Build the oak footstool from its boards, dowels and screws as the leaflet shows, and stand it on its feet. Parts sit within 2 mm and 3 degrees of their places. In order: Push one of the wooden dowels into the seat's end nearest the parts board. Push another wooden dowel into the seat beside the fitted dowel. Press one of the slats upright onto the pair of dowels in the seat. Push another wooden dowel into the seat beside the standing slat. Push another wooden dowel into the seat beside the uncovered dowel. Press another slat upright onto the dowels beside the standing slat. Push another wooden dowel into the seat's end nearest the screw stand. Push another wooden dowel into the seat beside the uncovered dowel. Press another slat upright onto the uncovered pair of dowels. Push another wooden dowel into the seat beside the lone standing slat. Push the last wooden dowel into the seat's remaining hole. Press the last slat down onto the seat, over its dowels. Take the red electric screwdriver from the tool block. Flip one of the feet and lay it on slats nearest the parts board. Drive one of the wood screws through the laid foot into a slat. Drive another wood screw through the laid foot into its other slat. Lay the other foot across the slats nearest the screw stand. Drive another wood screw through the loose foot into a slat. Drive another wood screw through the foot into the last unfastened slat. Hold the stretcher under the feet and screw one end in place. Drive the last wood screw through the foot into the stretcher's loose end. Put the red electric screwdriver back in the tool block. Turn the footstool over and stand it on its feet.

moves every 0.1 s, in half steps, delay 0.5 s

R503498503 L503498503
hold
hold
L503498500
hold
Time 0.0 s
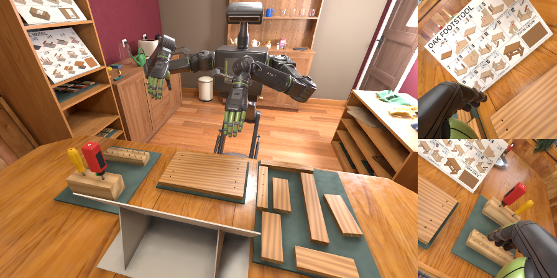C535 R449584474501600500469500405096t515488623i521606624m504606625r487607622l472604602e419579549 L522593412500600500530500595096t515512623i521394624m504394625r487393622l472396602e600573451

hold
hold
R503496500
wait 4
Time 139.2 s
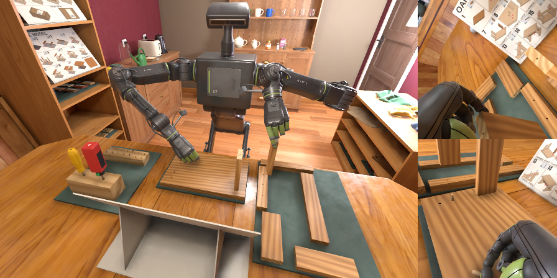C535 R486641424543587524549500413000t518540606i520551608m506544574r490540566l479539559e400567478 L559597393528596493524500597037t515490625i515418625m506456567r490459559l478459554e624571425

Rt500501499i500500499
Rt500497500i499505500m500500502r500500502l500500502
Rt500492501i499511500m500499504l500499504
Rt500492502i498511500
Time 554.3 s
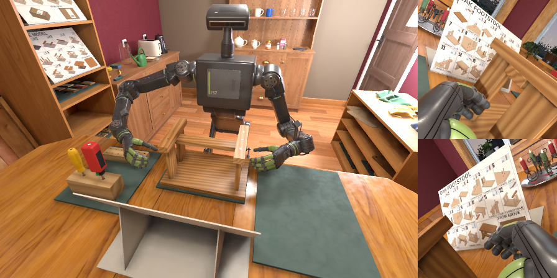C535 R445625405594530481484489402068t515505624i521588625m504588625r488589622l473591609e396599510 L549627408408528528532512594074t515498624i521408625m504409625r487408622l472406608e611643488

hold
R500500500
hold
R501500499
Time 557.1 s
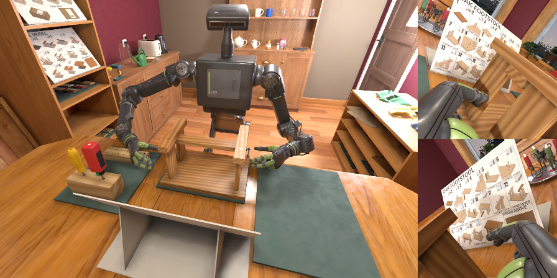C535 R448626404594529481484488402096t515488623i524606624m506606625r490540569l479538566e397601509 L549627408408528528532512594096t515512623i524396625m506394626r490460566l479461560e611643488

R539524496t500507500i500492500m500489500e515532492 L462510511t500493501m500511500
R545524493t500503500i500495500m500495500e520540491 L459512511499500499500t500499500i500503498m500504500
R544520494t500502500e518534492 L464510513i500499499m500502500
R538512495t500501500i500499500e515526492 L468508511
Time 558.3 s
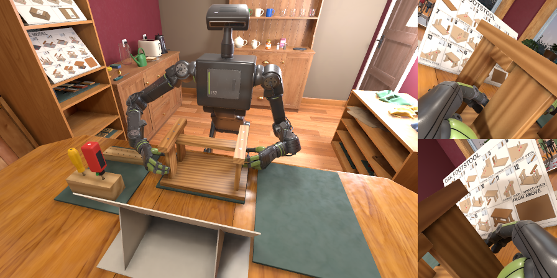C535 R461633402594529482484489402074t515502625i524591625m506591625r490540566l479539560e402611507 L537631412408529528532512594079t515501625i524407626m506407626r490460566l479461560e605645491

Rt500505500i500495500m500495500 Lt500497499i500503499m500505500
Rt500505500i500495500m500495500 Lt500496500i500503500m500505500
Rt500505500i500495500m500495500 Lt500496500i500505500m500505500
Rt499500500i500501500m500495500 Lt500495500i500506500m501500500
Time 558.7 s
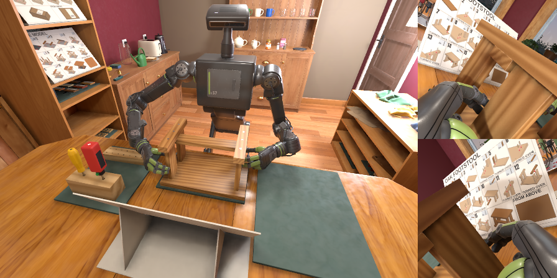C535 R461633402594529482484489402070t515504624i524589625m506589625r490541566l479539560e402611507 L537631412408529528532512594072t515497625i524409626m506410625r490460565l478461559e605645491

Rt500503500i500499500m500499500 Li500499500m500499500
Rt501517499i499492500m500493499r500500498l500500498 Lt500496500i500499500
Rt502530495i499485499m500487497r500500497l500500497 Lt500496500
Rt502535492i499482498m499483496r500500497 Lt500496500
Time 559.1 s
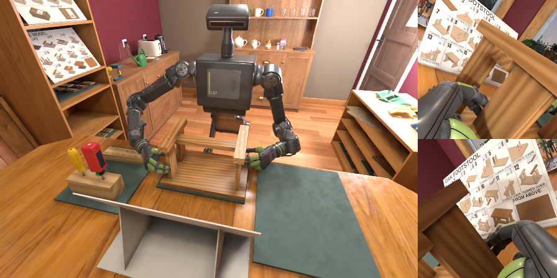C535 R461633402594529482484489402059t515510624i524585625m506583625r490541566l479539560e402611507 L537631412408529528532512594063t515493624i524413625m506416625r490460566l478461559e605645491

Rr500500497l501500497 Lt500491499i500506500m500506499r500500499
Rt502535491i499480497m500482495r500500497 L500498500t501478497i499512500m500512498r500500497l501500498
Rr500500497l501501498 Lt502466492i499518498m500518496
R501496499r500500497l500500498 L500496500r500500497l501500497
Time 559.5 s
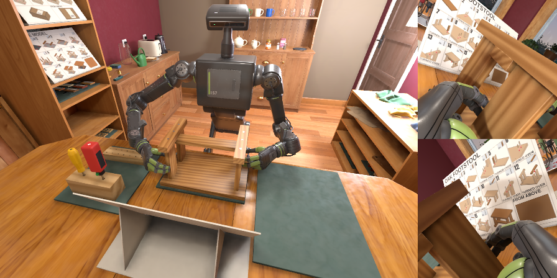C535 R461633402594529482484489402056t516512625i523584626m506582625r490541565l479539559e402611507 L537631412408529528532512594059t515489624i524413625m506415626r490460566l478461559e605645491

R501492501 L501494501t502465491i499519498m500518496r500500497
R501488501t501535491i499481498m499483496r500501497l500500498e501502501 L501488501r500500497l501500498
R501484501e501504501 L501484501r500500497l500500498
R501478501 L501480501
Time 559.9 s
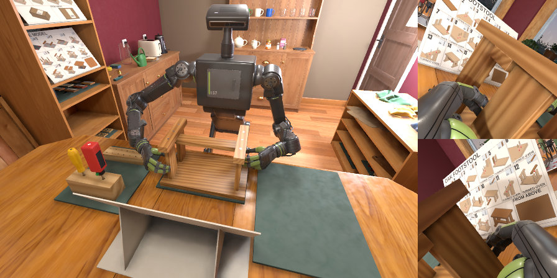C535 R461633402594529481484489402054t516513625i524584625m506581625r490540561l479539555e402611507 L537631412408529528532512594055t515487624i524415626m506417625r490460565l479460558e605645491

R501476501t504536491r499501499l500501499 L503476503t505464491r500499497l500500498
R501478501 L503478503
R500484503497498500500 L501482501i499517498r500499498l500499498
Ri499483497r500501499l500501499
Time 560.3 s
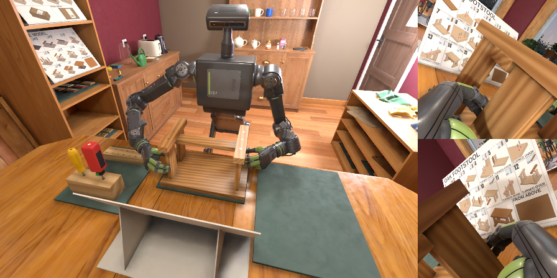C535 R461633402594530482484490402054t515512624i523583625m506581625r491541558l479539553e402611507 L537631412408529528532511594054t514487625i523416625m506418625r490460561l479460555e605645491

hold
L503496503t508464491r500499499l500499499
hold
hold
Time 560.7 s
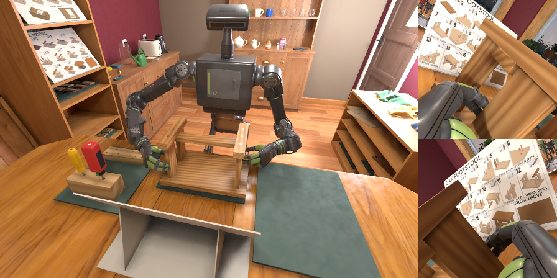C535 R461630402594530481484489402054t513512624i523582626m506581625r490542557l479540552e401610507 L537628412408529528532511594054t512487625i523417625m506418625r490460558l479460553e606645490

R502492504t506536491i499483498 L503494503t509464490r499499499
R502490504
hold
L503494503
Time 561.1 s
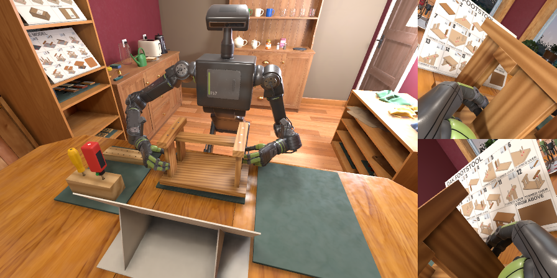C535 R461630402594529482484489402054t513512624i523582625m506581625r490543556l478541551e401610507 L536627412408529528532512594054t512487624i523417625m506418625r490459557l478459552e606645490

R500494503
R500494503500498500500
R500494503504498498500 L503490503504502501500t509464491m499517496r500499500
R502492504508498497500 L503482503511502500500
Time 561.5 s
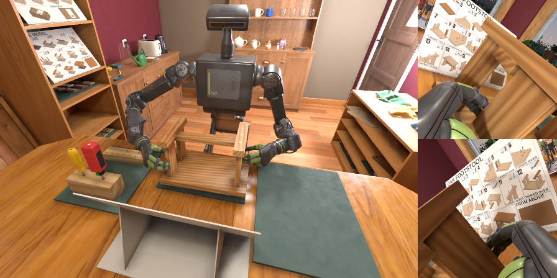C535 R461629402594529482484489402054t513512624i522582625m505581625r490543556l478541551e401610507 L537627412408529528532512594054t513487624i523417625m506418625r490458556l478458551e606645490

R502490507517498494500 L504474504518500498500
R502490507524500492500 L504468507525500496500
R502490510528500491500 L503462506531500496500
R502488513532500489500t507536491 L504458504535500495500
R503488511528500491500 L503462503531502496500
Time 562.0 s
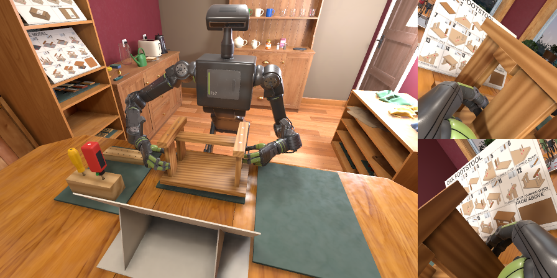C535 R461629402594529483485493401054t514512624i522582625m505581625r490543556l478541551e401608507 L537626412408528529533508594054t515487624i523417625m505418625r490457556l478458551e607644489

R502490510521500492500 L503468503524500498500
R502490510520498494500 L503474503521500498500
R503490508518500492500 L503474503518500498500
R502490507517500494500 L501474501518500498500
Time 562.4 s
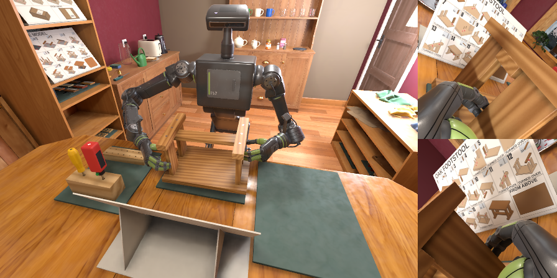C535 R462628404596525488484515402054t513513624i522582625m505582625r490543556l478541551e397601505 L537619413409524535532486594054t515487625i523417625m504418625r490457556l478458551e613642483

R502490510517500494500 L501476501518500498500t505465491m501518496e503492473
R502490510517500494500 L501476501518500498500
R503490508517500494500 L501476501518500498500
R503492508520500494500 L501476501518500498500
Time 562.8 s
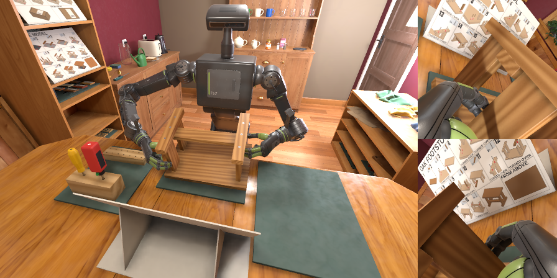C535 R462627405597521491485531406054t514513624i522582625m505582625r490543556l478541551e396596504 L537614413410520538531470590054t516486625i522417625m504417625r490457556l478458551e616639476

R503490511520500494500 L501476499520500499500
R503490511517500494500 L501476499520500499500
R503490511517500494500 L503476500518500498500
R503490511518500492500 L501478501518500498500
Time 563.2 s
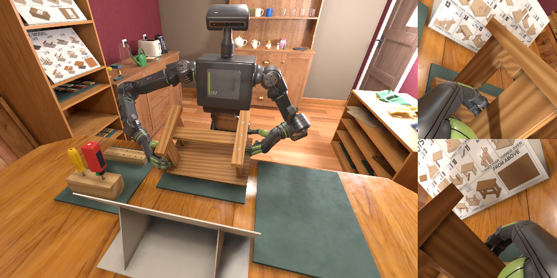C535 R463626407598518494486544411054t514513624i522582625m505582625r490543556l478541551e395593504 L537610413410516540530457585054t515486625i523417625m504417625r490457556l478458551e618636471

R503492511518500492500t507534491m500480495 L500480500518500498500
R503494511517500494500 L501482499518500498500t504466491
R503494511517500494500 L501482499520500499500
R503494511518500492500 L501484499520500499500
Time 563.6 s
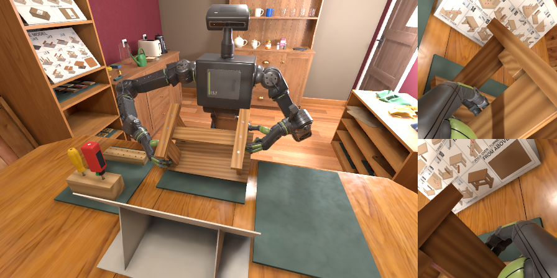C535 R463625409599514495488557419054t514513624i523583625m505582625r490543556l478541551e394591503 L537605412410512542528444578054t515486625i523416625m505417625r490457556l478458551e620633464

R503496511518500492500 L501484499518498498500
R505498513520500494500 L500486497518498498500
R503498511518500492500 L500488497518500498500
R503496511518500492500e498490496 L500486497518500498500
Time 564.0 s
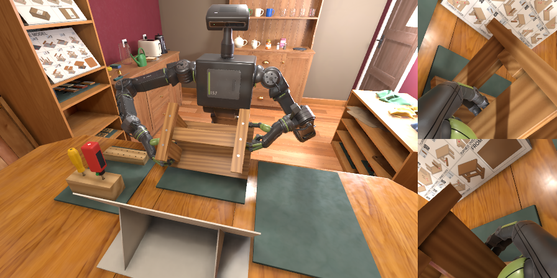C535 R463625411599510496490568427054t515514624i523583625m505583625r490543556l478541551e394589503 L537602412410508543527433569054t515485624i523416625m505416625r490457556l478458551e621630459

R505496513518502492500 L500486497518498498500
R505494513518500492500 L500488497518498498500
R505496513520500494500 L500488497520500499500e494494480
R503494511520500494500 L500488497520500499500e492494482
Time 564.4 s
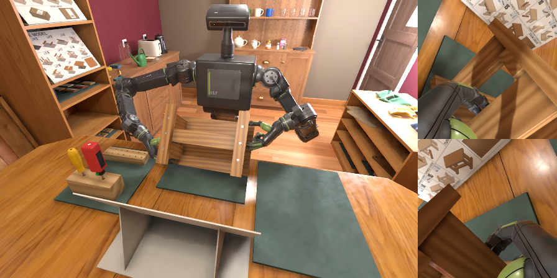C535 R464625413600506496493578438054t515514624i523583625m505583625r490543556l478541551e394588503 L537600411410505543524423559054t515485624i523416625m505416625r490457556l478458551e621627455

R505496513518500492500 L500488497518498498500e492492482
R505494513518502492500t504532492i499480497 L500488497518498498500i499519498m501521496
R505494513518502492500 L500488497518498498500
R505494513517500494500 L500488497518498498500
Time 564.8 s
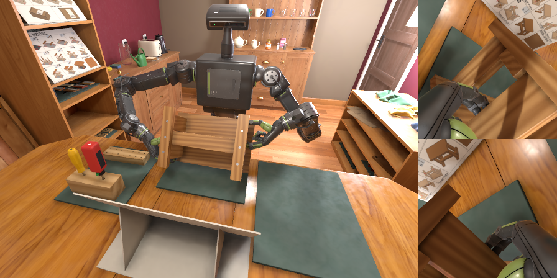C535 R464625415600503495495586449054t515514624i523584625m506583625r490543556l478541551e393587502 L536599410409501542521414547054t515485624i523415625m505416625r490457556l478458551e621625451

R505494513517500494500 L498490496518498498500
R503492511520502494500 L498490496518498498500t503468492
R503492511520502494500 L498490496518498498500
R505492513518502492500 L498490496518498498500
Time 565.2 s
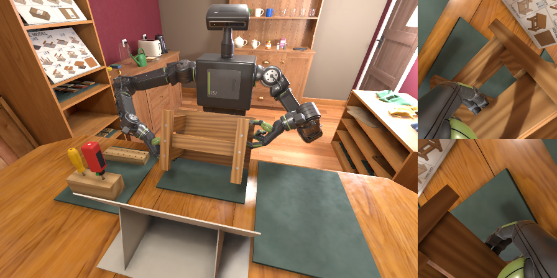C535 R465625417600499493499593462054t515514624i523584625m506584625r490543556l478541551e393586502 L536597408409497541518408535054t515484624i523415625m505415625r490457556l478458551e620623447

R505492513518502492500 L498490496520498497500
R505492513518502492500 L498490496520498497500
R505492513518500492500 L500490494518498498500
R505490513520500494500 L498490496518498498500
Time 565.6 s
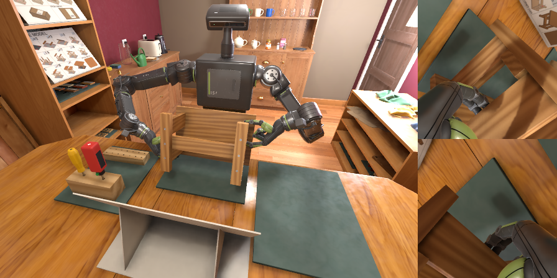C535 R465625419600497492501597476054t515515624i523584625m506584625r490543556l478541551e393585502 L536596407408495539515404522054t515484624i523415625m505415625r490457556l478458551e620621444

R503490511520502494500 L498490496520498497500
R505490510517502494500 L498492496520498497500
R505490510517502494500 L500492494518498498500
R503490511520502494500 L500492494518498498500
